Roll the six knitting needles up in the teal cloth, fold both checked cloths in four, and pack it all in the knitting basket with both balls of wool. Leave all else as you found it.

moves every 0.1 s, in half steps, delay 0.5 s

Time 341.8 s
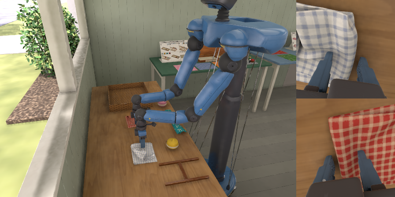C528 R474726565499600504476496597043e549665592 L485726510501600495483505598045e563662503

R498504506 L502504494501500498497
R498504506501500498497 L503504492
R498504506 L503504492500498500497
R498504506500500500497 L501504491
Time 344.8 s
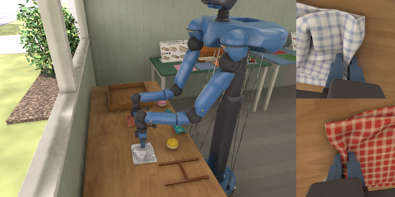C528 R473726569499600502475498597012e549665593 L486726506501600498483502598013e565663501

hold
hold
L500504500500500500505
hold
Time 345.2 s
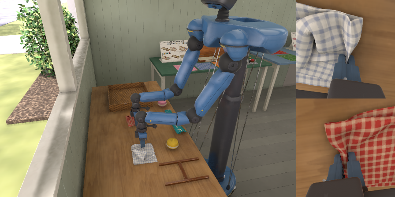C528 R473726569500600502475498597012e549665593 L485726506500600498483502598003e565663501

hold
hold
hold
hold
R499488502 L502488497498498499500
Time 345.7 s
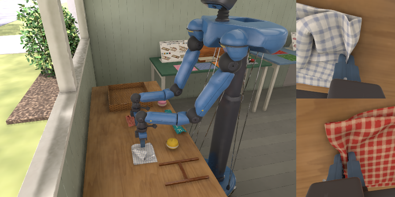C528 R473726569499600502475498597012e549665593 L485726506500600499483501599003e565663501

R500472504503500499500 L503472492497498498500
R498458506504500500497 L501458491496500500500
R500450507503500502500 L503450492496500500500
R499448509502500504500 L505448492494500501500
R498450511501500506500 L505450489495502504500
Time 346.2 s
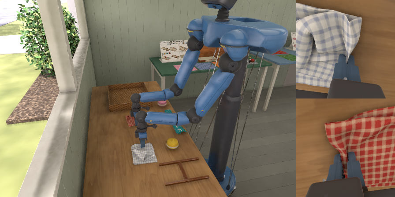C528 R473726569500600502475498597012e549665593 L486726506500600498483502598003e565663501

R498452511500500507500 L505452489496502507500
R501454510499500509500 L505454489497500508500
R501462510500500507500 L505462492497500508500
R500472507501500506500 L504472493497500505500
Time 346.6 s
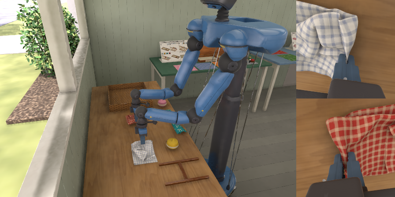C528 R473716570498600505476495597011e549665593 L486716504500600495482505598003e565663501

L502486497
R500496500 L500496500
hold
hold
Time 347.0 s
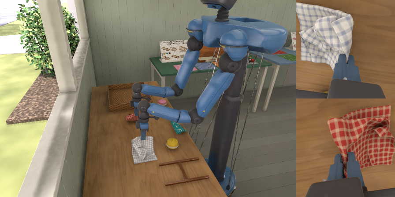C528 R473706573492600504476494597011e551666594 L487706502495600493483506598003e568664501

hold
hold
hold
hold
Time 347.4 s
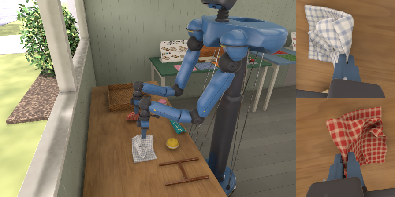C528 R473703573490599505476493597011e552666594 L488703501493599491482507598003e569665501

hold
hold
R501488503499498502500 L502486497501502503500
R498474506497496505500 L503472495501504506500
R498462506496494507500 L504462493500506507500
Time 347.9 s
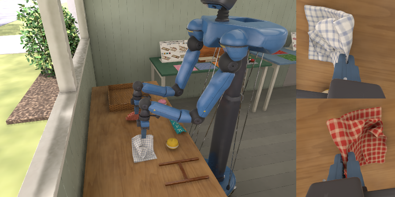C528 R473703573491599505476493597011e551666594 L488703501493599491482507598003e569665501

R500454507497492508500 L505456492500506507500
R500452507497490508500 L505452492500506507500
R500454504496490507500 L503454495500508507500
R499454502496490507500 L502456497499510509500
R499456502497488508500 L501456498499512509500
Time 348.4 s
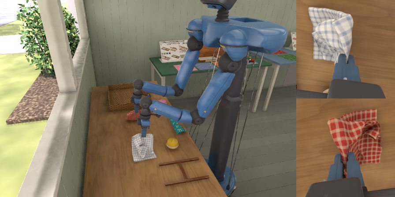C528 R472699574488599503474494596011e552666595 L488699500490599492484506599003e569665500

R500456500498488511500 L503456499498514511500
R500458500498488511500 L502458501498514511500
R500466500497488508500 L502466501499512509500
R500476500498490506500 L500476500498508506500
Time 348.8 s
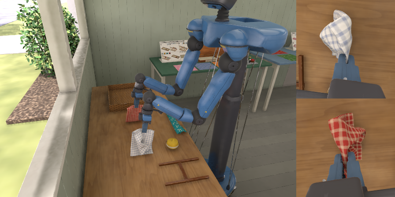C528 R472689575482598499467495594011e552666596 L489689499484598493490505599003e570665500

R500488500 L500488500500504504500
hold
hold
hold
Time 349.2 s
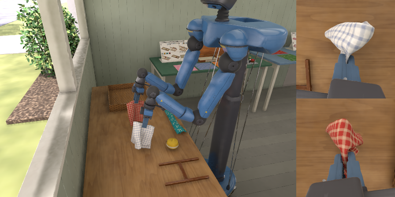C528 R472680575475597495459494591011e552666596 L489679499475597494500506600003e571666500

R500498500499500502500
hold
hold
hold
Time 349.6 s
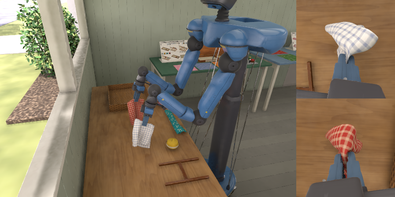C528 R472677575474596494456494590011e551666596 L489677499472596494502506600003e571666500

hold
hold
hold
hold
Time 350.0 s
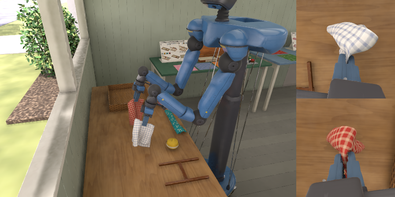C528 R472677575473596494456494590011e552666596 L489677499473596494502506600003e571666500

R500500500
hold
hold
hold
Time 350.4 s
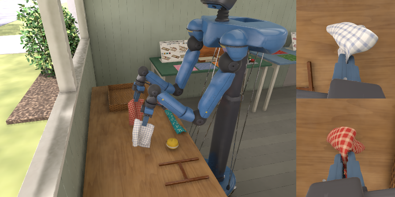C528 R472677575473596494456494590011e552666596 L489677499473596494502506600003e571666500

hold
hold
hold
R498496499502494501500 L496496502497506501500
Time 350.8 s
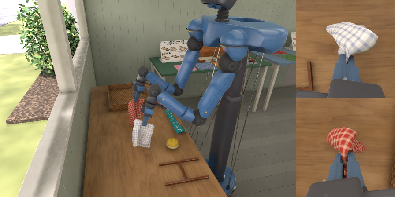C528 R472677575473596494456494590011e552666596 L489677499473596494502506600003e571666500

R494494498505488503500 L491494506494512501500
R488492497506482506500 L486492510492518502500
R483492496507478507500 L481492511491522503500
R483490496507476507500 L479490515491524503500
R483490494508474510500 L476488515490526505500
R480488494510472511500 L476488515488528507500
R480488494510470511500 L476488515487530506500
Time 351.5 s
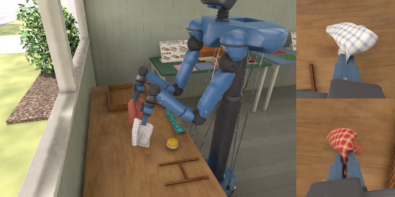C528 R471676575472596494451491587011e551666596 L488676500472596493508509599003e571665500

R478488493510470511500 L474488519487532506500
R480488494508470510500 L474488519487530506500
R480488494508470510500 L475488517488528507500
R482488495509472508500 L476488518490528505500
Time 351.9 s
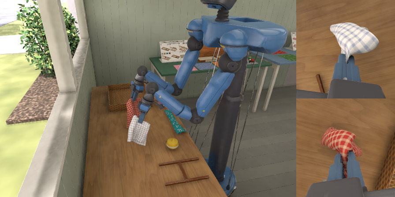C528 R467675574467594494436482575011e550665595 L483674503467594492527518595003e568664501

R482488495512474508500 L476488518489528502500
R482488495512474508500 L478488516487526501500
R480486494512474508500 L476488518484526502500
R479486496512474508500 L475486520484528502500
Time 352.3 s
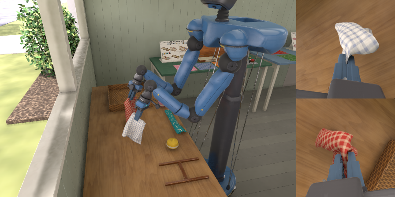C528 R462672572461592492422472556011e548665595 L477672507461592490547528584003e565663503

R479486496515472507500 L474486521486528500500
R480484494515472507500 L473484520486528500500
R480484494512472508500 L474484521484528502500
R480486494512474508500 L475486520486528503500
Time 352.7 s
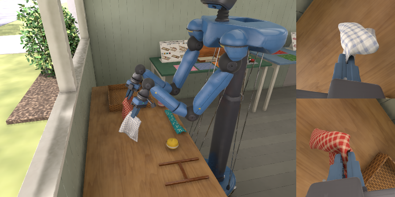C528 R458669571457590491414463536011e545664594 L471669511458590490562537569003e562661505

R482486495513476506500 L476486518487526501500
R484488495511476505500 L479486518488524500500
R486490496508478505500 L482488517490520501500
R488490497508482505500 L484490514490518501500
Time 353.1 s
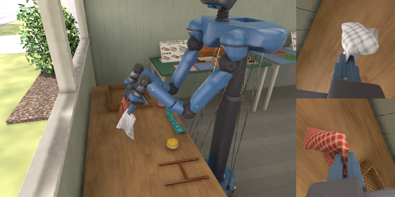C528 R453666570455589491411456513011e542662593 L465666515455589489575544549003e557659508

R489490498507488504500 L486492510492514502500
R494494498505490503500 L491494506494510501500
R498496499 L498496503
R500498500
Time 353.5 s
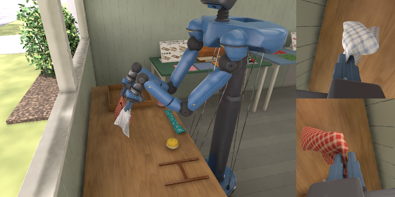C528 R449664569453587489413452492011e539660592 L460663519453588490583548529003e553656510

hold
L500500500
hold
hold
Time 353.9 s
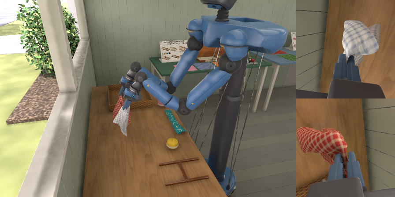C528 R447662568451587489416450481011e537659592 L457662521451587490585550518003e551654511

hold
hold
hold
hold
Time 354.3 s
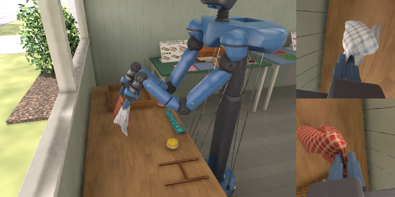C528 R447662568451587489416450481011e537659592 L457662521451587490585550518003e551654511

hold
hold
hold
hold
